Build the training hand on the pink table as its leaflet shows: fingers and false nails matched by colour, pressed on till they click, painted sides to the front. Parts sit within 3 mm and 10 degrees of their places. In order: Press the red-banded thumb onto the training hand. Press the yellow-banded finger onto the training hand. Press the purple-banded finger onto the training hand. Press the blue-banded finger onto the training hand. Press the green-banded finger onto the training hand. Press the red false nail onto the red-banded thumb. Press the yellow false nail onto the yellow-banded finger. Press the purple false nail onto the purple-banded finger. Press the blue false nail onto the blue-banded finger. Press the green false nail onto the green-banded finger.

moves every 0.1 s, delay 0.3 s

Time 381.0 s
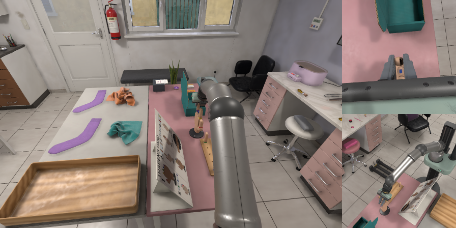C538 R544647462495584554600500509016e541573343

R500505500
R500505500
R500506501
R500507501
R500509500
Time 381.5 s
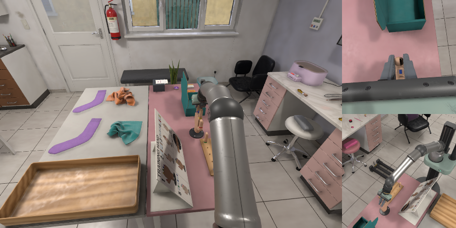C538 R544650462495584554600500509016e541574344

R500510500
R500508500
R500506500
R500503500
R500501500
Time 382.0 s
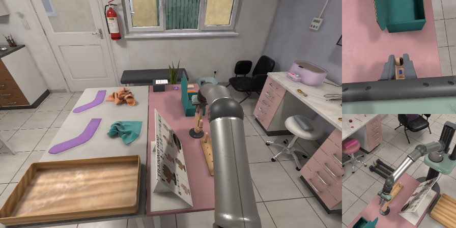C538 R544651462495583555600500509016e542574344

R500499500
R500498500
R500498500
hold
hold
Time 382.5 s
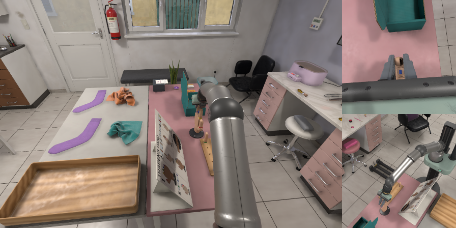C538 R544650462495584554600500509016e542574344

hold
R500501500
R500504500
R500505500
R500505500
R500507500
R500509500
